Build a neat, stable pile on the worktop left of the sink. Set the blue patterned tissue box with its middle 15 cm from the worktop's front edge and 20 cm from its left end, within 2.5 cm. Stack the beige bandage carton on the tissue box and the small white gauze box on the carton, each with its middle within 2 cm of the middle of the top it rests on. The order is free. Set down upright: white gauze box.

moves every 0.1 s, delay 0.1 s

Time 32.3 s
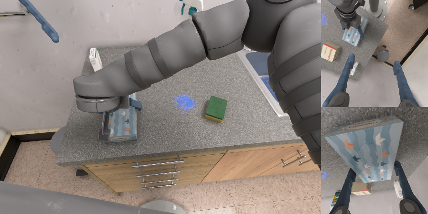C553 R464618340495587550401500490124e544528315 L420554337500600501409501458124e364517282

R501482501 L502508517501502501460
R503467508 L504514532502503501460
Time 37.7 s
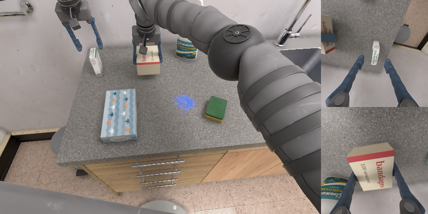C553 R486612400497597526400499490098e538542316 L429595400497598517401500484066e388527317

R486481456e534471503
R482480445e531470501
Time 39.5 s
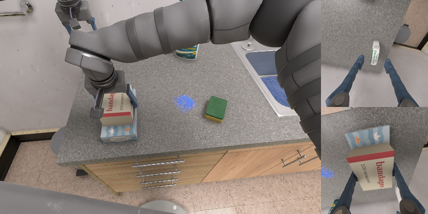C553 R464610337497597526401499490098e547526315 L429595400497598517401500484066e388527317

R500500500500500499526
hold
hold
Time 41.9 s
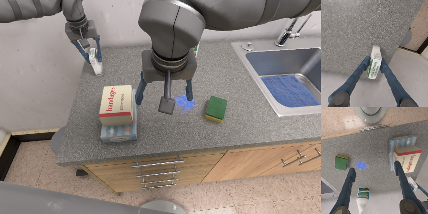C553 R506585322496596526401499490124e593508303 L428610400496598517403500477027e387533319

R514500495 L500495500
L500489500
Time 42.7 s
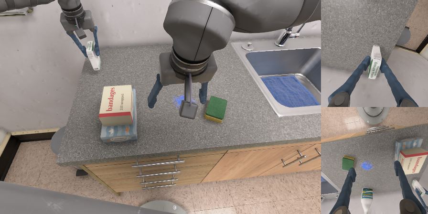C553 R511585320497597526401500490124e596508301 L428601400496598517403500477027e388528318

hold
hold
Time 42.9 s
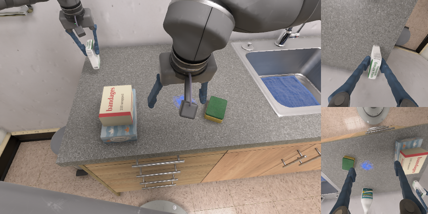C553 R511585320497597526401500490124e596508301 L428600400496598517403500477027e388528318

hold
L503494494
L507488487500501500500
L513477476500502500500
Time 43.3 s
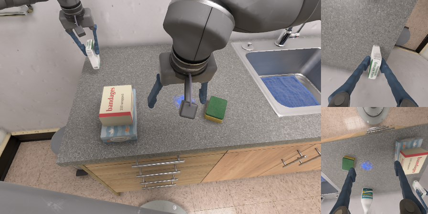C553 R511585320497597526401500490124e596508301 L429599398496598517403500478027e387527317

L518469466500502500500
L523462458500503500500
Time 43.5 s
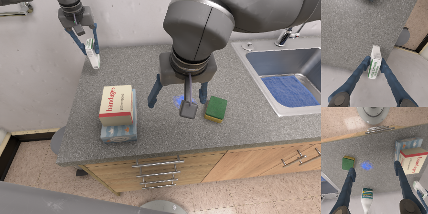C553 R511585320497597526401500490124e596508301 L431595394496598517402500479027e385525314

L526460454499503500500
L527463450499503500500
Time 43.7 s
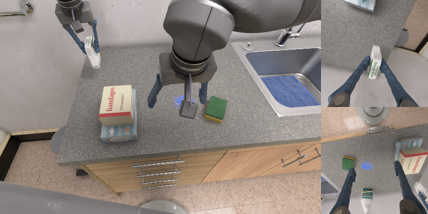C553 R511585320497597526401500490124e596508301 L436588386497598518402500481027e383521311

L529468447499503500500
L530476444499504500500
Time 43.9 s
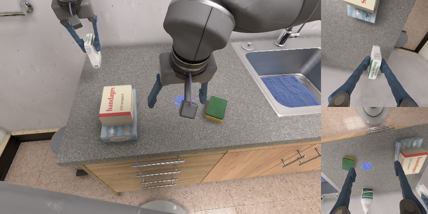C553 R511585320497597526401500490124e596508301 L440582378497598518402500482027e382518308

L532483442499504500500
L532491440499503500500
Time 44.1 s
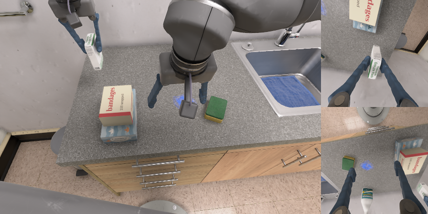C553 R511585320497597526401500490124e596508301 L446578368497598518401500485027e381516306

L533496439499503500500
L533501439499503499500
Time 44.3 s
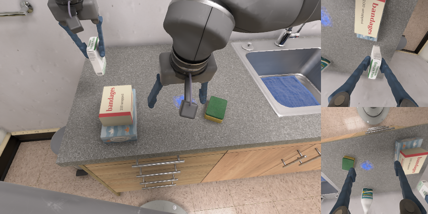C553 R511585320497597526401500490124e596508301 L452576357497598518401500486027e380515305

L532505441499503499500
L527513450
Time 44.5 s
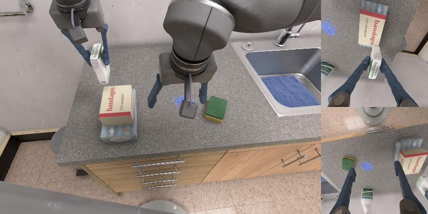C553 R511585320497597526401500490124e596508301 L457576347498598518401500488027e381514305

L521520462
L513522477
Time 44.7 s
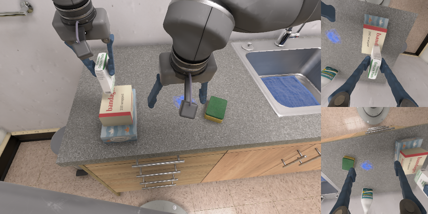C553 R511585320497597526401500490124e596508301 L462579338498598519401500489027e382514307

L507519489
L503512496
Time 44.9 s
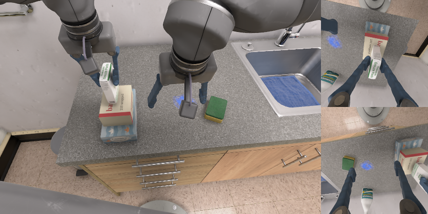C553 R511585320497597526401500490124e596508301 L464583334498598518401500489027e383515308

hold
hold
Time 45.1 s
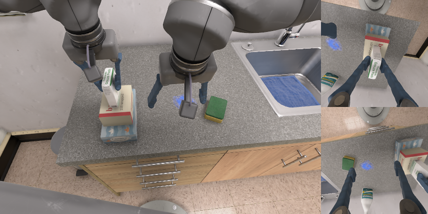C553 R511585320497597526401500490124e596508301 L464585334498598518401500490027e383516309

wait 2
L500500500500500500540
hold
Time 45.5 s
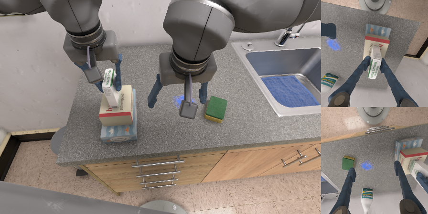C553 R511585320497597526401500490124e596508301 L464585334498598518401500490027e383516309

hold
hold
hold
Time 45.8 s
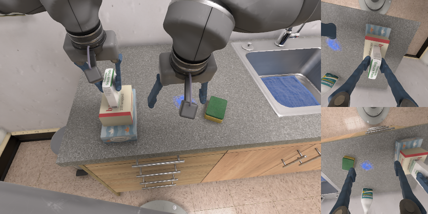C553 R511585320497597526401500490124e596508301 L464585334498598518401500490040e383516309

hold
hold
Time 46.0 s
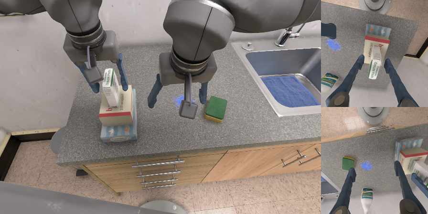C553 R511585320497597526401500490124e596508301 L464585334498598518401500490067e383516309

hold
L500496500
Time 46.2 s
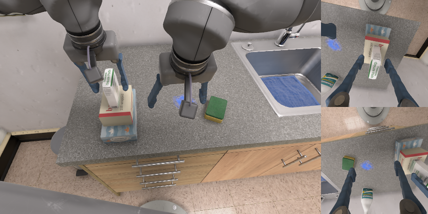C553 R511585320497597526401500490124e596508301 L464585334498598518401500490067e383516309

L500489500
L500476500
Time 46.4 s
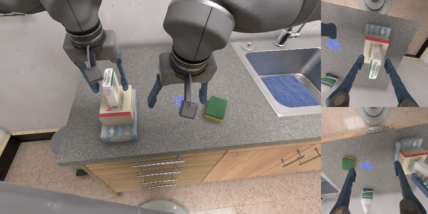C553 R511585320497597526401500490124e596508301 L464583334498598518401500489067e383515308

L500462499
L498453492e500476484
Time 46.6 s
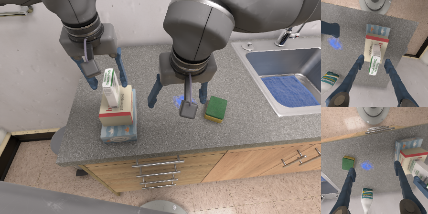C553 R511585320497597526401500490124e596508301 L464578333498598518401500489067e383513307

L495449481
L492453469
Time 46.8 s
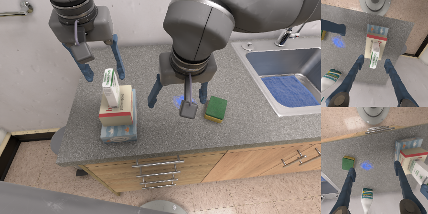C553 R511585320497597526401500490124e596508301 L464568331499598518401500490067e383508303

L490461463
L490472465
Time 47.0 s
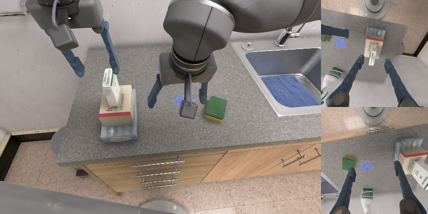C553 R511585320497597526401500490124e596508301 L462561325499598518401501490067e381505299

L492481472
L495489482
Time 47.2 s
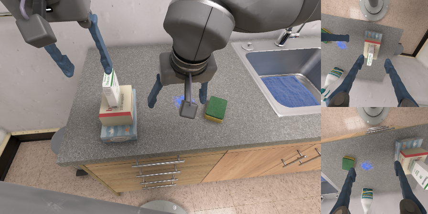C553 R511585320497597526401500490124e596508301 L460557319499598518401501490067e379504296

L498495491
hold
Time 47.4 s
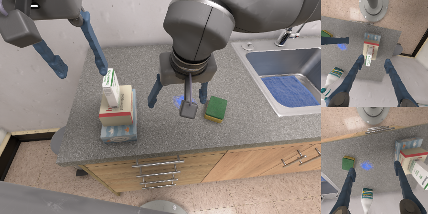C553 R511585320497597526401500490124e596508301 L460556317499598518401500490067e379504295

L500500499
hold
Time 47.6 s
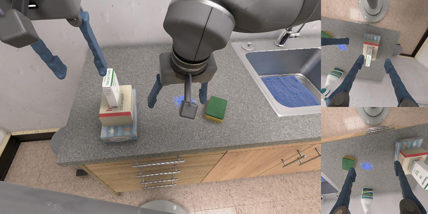C553 R511585320497597526401500490124e596508301 L460556317498598518401500490067e379504295

hold
hold
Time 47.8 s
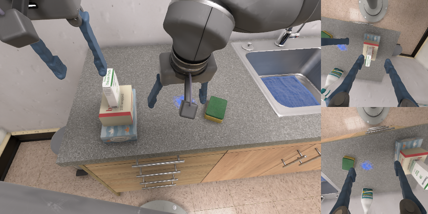C553 R511585320497597526401500490124e596508301 L460555317498598518401500490067e379504295

hold
hold
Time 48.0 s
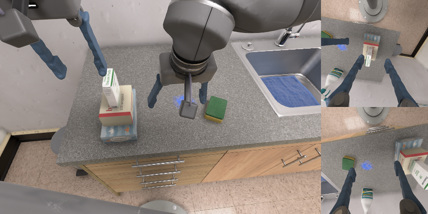C553 R511585320497597526401500490124e596508301 L460555317498598518401500490067e379504295

hold
hold
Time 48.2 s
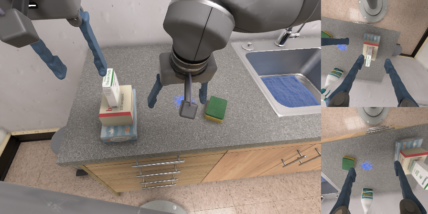C553 R511585320497597526401500490124e596508301 L460556317498598518401500490067e379504295

done
